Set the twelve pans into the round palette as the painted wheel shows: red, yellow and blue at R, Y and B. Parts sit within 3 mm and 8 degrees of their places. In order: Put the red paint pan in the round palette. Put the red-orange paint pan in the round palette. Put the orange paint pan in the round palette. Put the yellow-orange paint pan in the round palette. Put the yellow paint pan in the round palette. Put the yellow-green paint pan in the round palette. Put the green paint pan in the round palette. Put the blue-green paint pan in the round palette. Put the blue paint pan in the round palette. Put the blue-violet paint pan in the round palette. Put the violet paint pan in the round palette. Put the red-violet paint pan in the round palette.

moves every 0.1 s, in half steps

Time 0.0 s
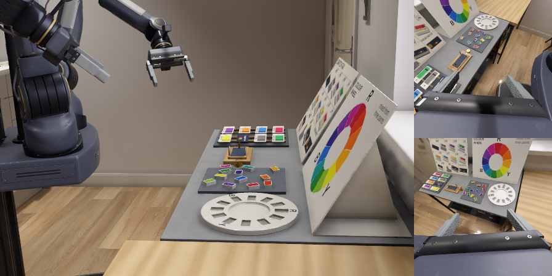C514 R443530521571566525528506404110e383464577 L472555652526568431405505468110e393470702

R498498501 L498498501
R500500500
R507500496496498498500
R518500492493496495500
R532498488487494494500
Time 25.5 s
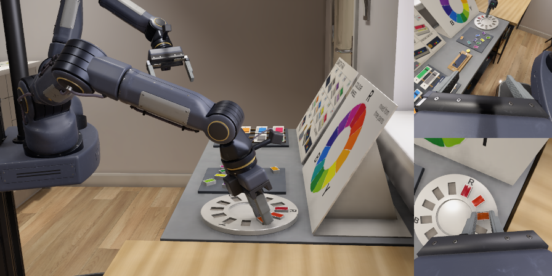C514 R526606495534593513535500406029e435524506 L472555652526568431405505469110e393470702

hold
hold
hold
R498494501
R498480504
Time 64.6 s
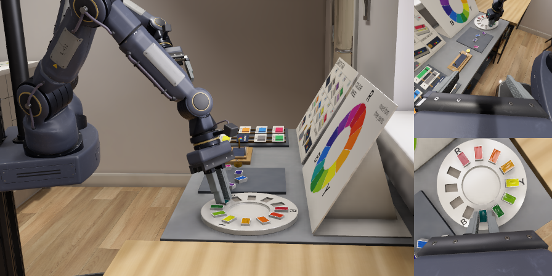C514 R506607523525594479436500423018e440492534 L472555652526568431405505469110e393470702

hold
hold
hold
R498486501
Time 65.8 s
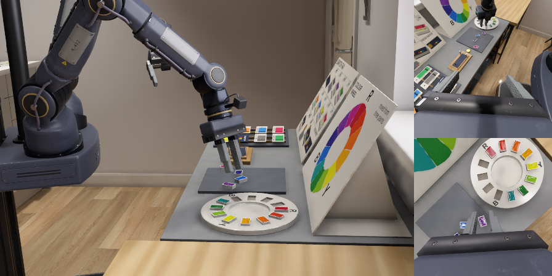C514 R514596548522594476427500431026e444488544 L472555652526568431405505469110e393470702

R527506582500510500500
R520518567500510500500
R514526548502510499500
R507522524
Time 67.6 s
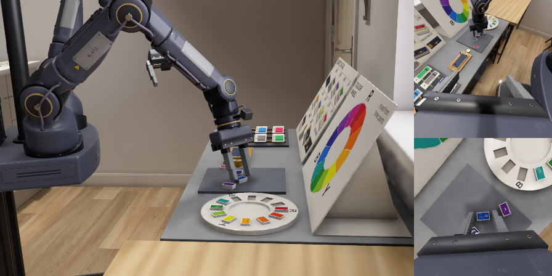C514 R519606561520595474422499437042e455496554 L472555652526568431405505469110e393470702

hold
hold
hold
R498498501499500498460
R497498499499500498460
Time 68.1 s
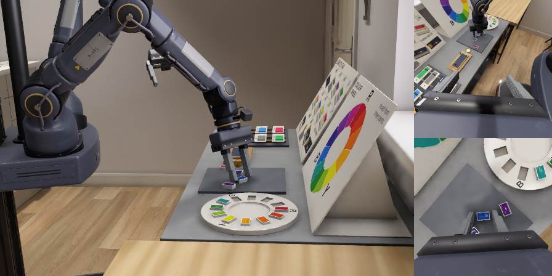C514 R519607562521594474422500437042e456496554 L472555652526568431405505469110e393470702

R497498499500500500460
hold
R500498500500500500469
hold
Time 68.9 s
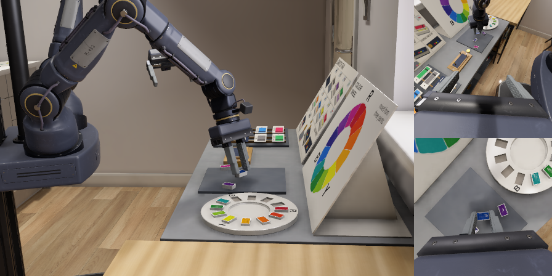C514 R518601560522594476426500432029e453493552 L472555652526568431405505469110e393470702

R494480473500466500500
R494488466500464500500
R492492463500464500500
R493492465500462500500
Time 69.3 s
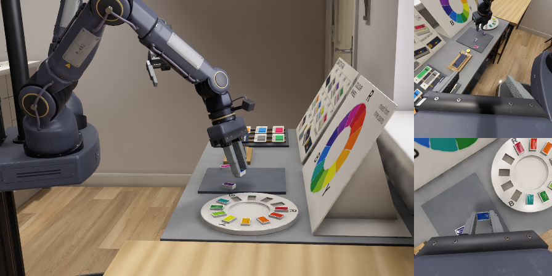C514 R518599553528594482448500415029e447491545 L472555652526568431405505469110e393470702

R492490463500462500500
R493490465502464499500
R493492465502464499500
R491496464500462500500
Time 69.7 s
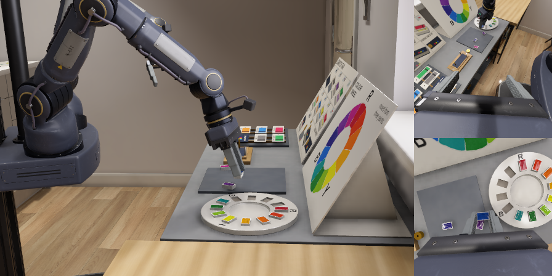C514 R516598545532594491473500404029e441491536 L472555652526568431405505469110e393470702

R492498463500462500500
R493500465500464500500
R493502465500464500500
R492504466499462498500
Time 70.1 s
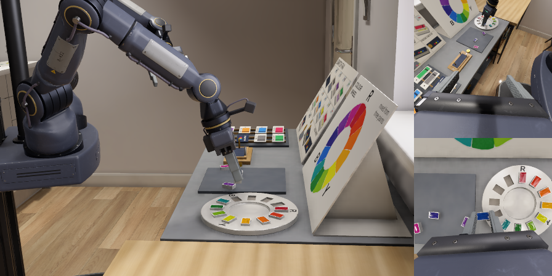C514 R515598537533594500500500400029e436494526 L472555652526568431405505469110e393470702

R491506464500462500500
R491508464500462500500
R493512472500464500500
R494518478500468500500
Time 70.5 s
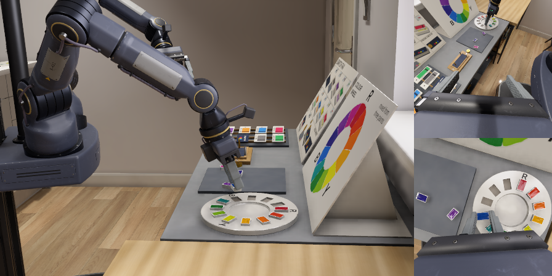C514 R514601530531594509528500404029e431500517 L472555652526568431405505469110e393470702

R497522488500480500500
R497518495499490498500
R498510501
R497502502500500500500
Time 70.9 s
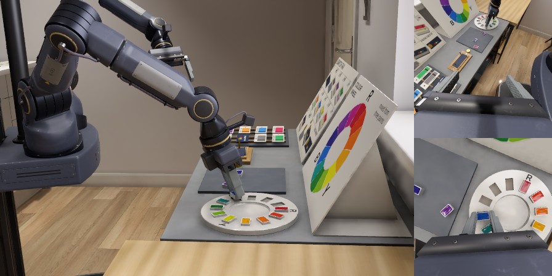C514 R514604529531594511534500406029e431505514 L472555652526568431405505469110e393470702

hold
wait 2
R498500501
R498504501
R499510503
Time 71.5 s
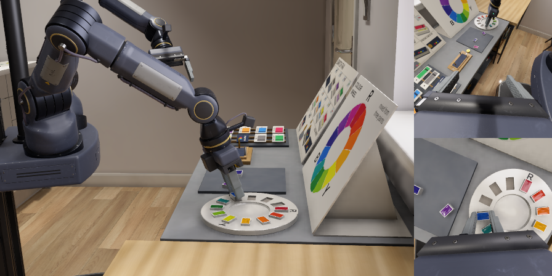C514 R514605529531594511534500406029e431505514 L472555652526568431405505469110e393470702

R498512501
hold
R498500501
R498500501
hold
R498500501500500500510
hold
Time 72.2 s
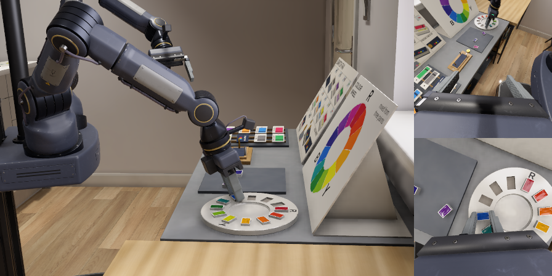C514 R514607529531594511534500406029e432506513 L472555652526568431405505469110e393470702

hold
hold
hold
hold
R498494501
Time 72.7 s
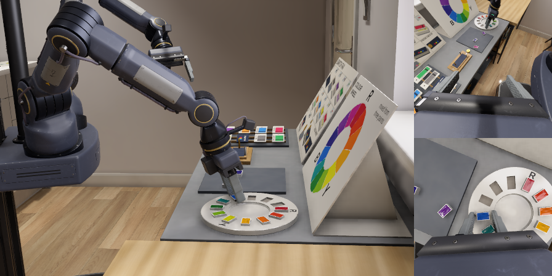C514 R514607529531594511534500406039e432506513 L472555652526568431405505469110e393470702

R499476503
R499456510500504500500
R502454536500516500500
R506462566500526500500
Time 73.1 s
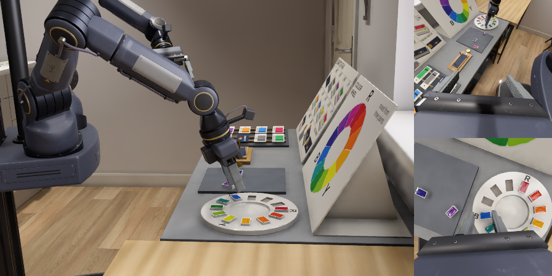C514 R514600532531594510529500404039e431501517 L472555652526568431405505469110e393470702

R508474590500530500500
R509480603499530498500
R510486610499530498500
R511494607500532500500
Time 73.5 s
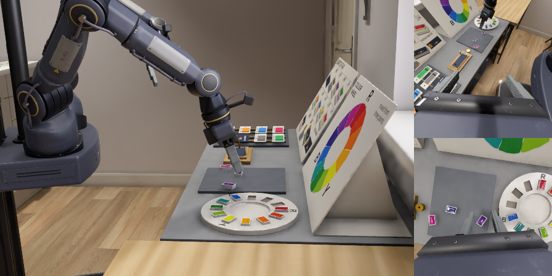C514 R516596553533594502507500400039e438492531 L472555652526568431405505469110e393470702

R511502602500532500500
R507510588500530500500
R504520562502526499500
R502526540502522499500
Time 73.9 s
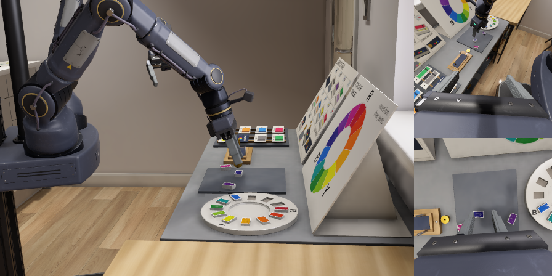C514 R518598572533594495485500401039e447492545 L472555652526568431405505469110e393470702

R500518521500514500500e523504531
hold
hold
hold
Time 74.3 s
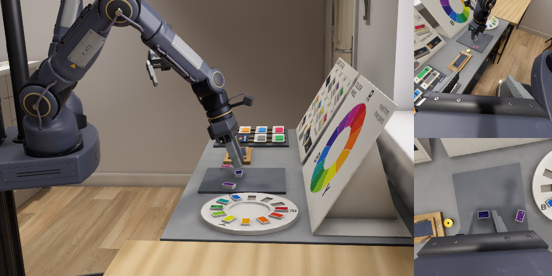C514 R518601574533594493479500402039e450492549 L472555652526568431405505469110e393470702

R499514498
R499526498
R500526500
R498518501
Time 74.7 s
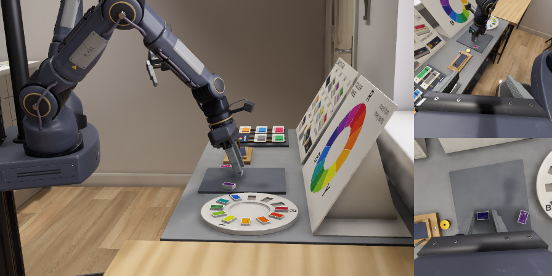C514 R518605574532594493479500402039e452494549 L472555652526568431405505469110e393470702

hold
hold
hold
R498500501500500500461
hold
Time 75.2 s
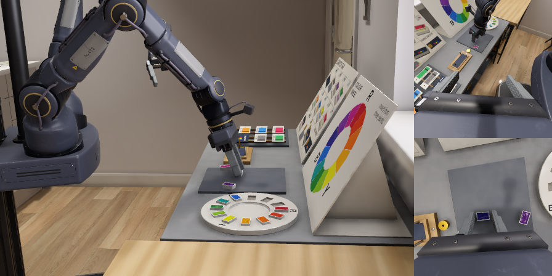C514 R518607574533594493479500402039e453495549 L472555652526568431405505469110e393470702

hold
hold
hold
hold
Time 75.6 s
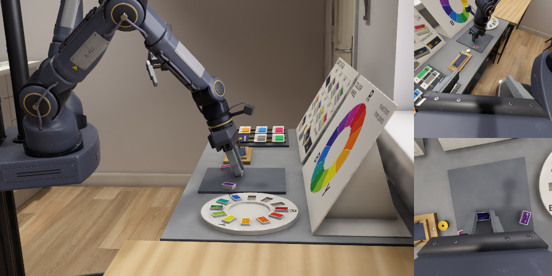C514 R518607574533594493479500402029e453495550 L472555652526568431405505469110e393470702

R499488498
R498470497
R501460481
R502464455
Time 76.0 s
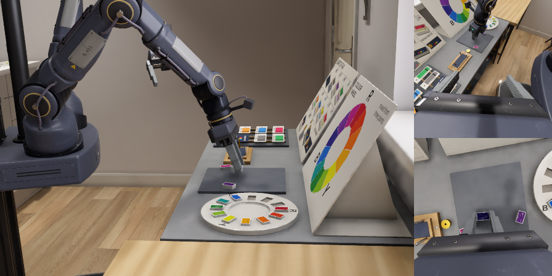C514 R518602573533594493479500402029e450492548 L472555652526568431405505469110e393470702

R506474427500498500500
R508482410
R507486401500498500500
R508492398
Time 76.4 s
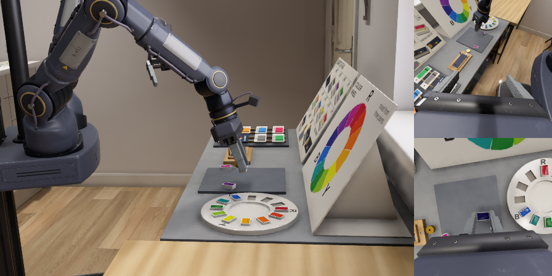C514 R520597555533594494480500402029e444492538 L472555652526568431405505469110e393470702

R507500401499498498500
R507508404
R506514418500498500500
R504522440500498500500
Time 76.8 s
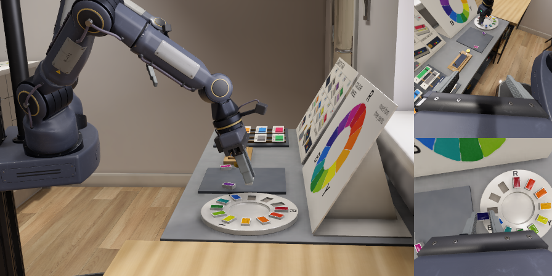C514 R522599535533594494482500402029e441497528 L472555652526568431405505469110e393470702

R503524461
R500520484
R499508498
R498502501
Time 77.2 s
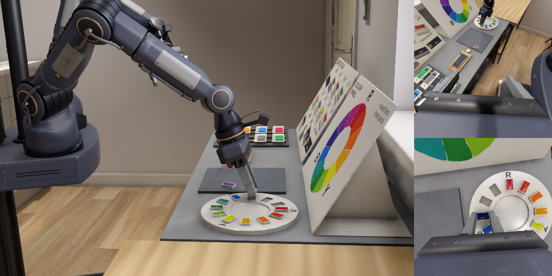C514 R523604529533594494482500402029e442500526 L472555652526568431405505469110e393470702

hold
hold
R497500502
R497502502
R497506502
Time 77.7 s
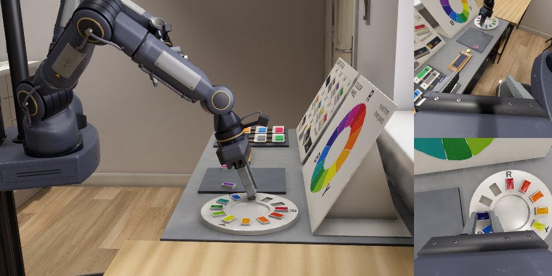C514 R523604529533594494482500402029e442500526 L472555652526568431405505469110e393470702

R497506502
R498508501
R498508501
hold
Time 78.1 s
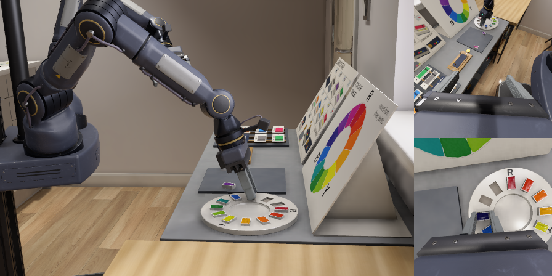C514 R523606529533594494482500402029e443501526 L472555652526568431405505469110e393470702

hold
hold
R498498501500500500510
hold
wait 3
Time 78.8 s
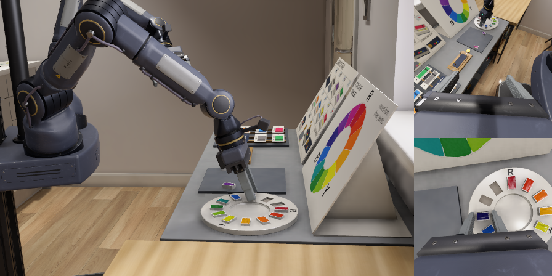C514 R523607529533594494482500402039e443501526 L472555652526568431405505469110e393470702

hold
R498482501
R498454504500502500500
R487442521500512500500
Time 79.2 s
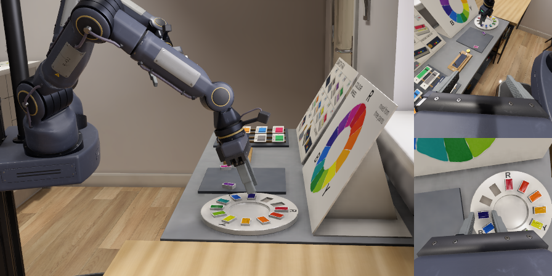C514 R523600530533594493481500402039e441499526 L472555652526568431405505469110e393470702

R469454550500526500500
R457472573500534500500
R452488585500536500500
R456508576500534500500
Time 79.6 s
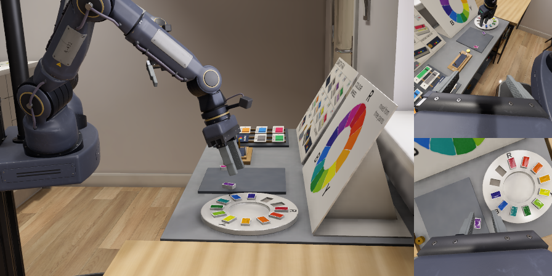C514 R514596546531594486458500409039e439489537 L472555652526568431405505469110e393470702

R469528550500530500500
R482530529500522500500
hold
R497502502
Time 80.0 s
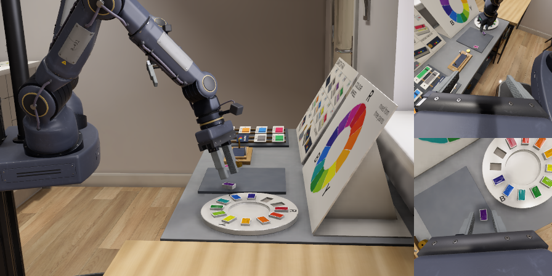C514 R511601551529594482446500416039e443488544 L472555652526568431405505469110e393470702

hold
hold
R498512501500500500492
R497526499
R498528501
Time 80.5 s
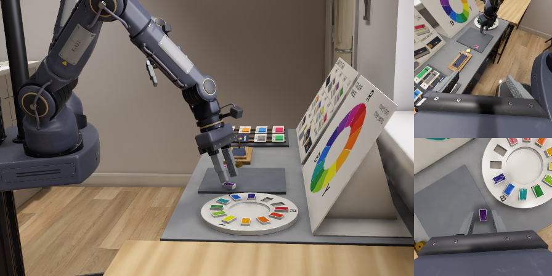C514 R510604551528594482446500416039e445489544 L472555652526568431405505469110e393470702

R498520501
hold
hold
hold
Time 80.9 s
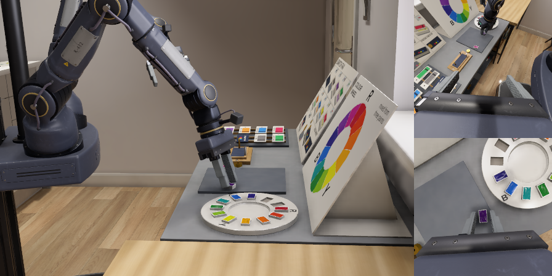C514 R510606551528594482446500416031e447491544 L472555652526568431405505469110e393470702

hold
hold
R498500501500500500469
hold
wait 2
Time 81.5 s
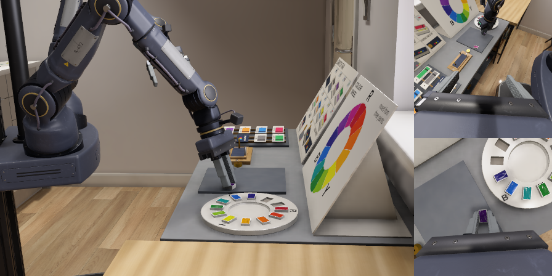C514 R510607551528594482446500416018e447491544 L472555652526568431405505469110e393470702

hold
hold
R497488499
R499472498500498500500
R502464496500488500500
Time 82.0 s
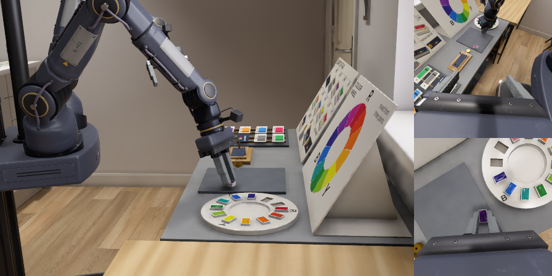C514 R510604551528594482447500415018e445489544 L472555652526568431405505469110e393470702

R507468489500474500500
R513480483500464500500
R519490477499460498500
R520494475499460498500
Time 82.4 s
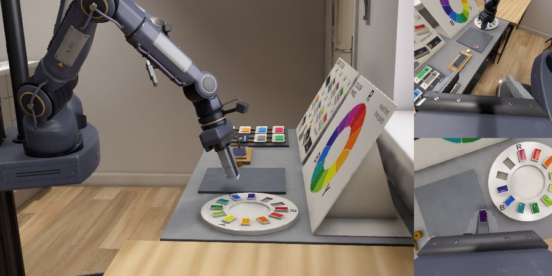C514 R513600548532594489468500405018e441489538 L472555652526568431405505469110e393470702

R520492475502460499500
R520490475502462499500
R518490476500462500500
R518492476500460500500
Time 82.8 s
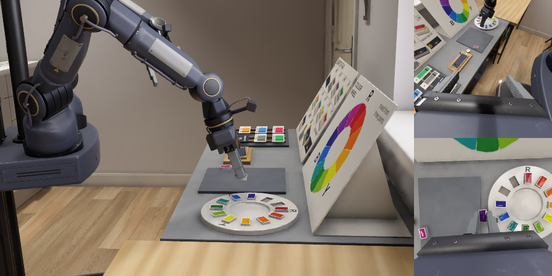C514 R518598542534594499497500400018e438494528 L472555652526568431405505469110e393470702

R520494475500460500500
R520496475499462498500
R518498476499460498500
R516498477500460500500
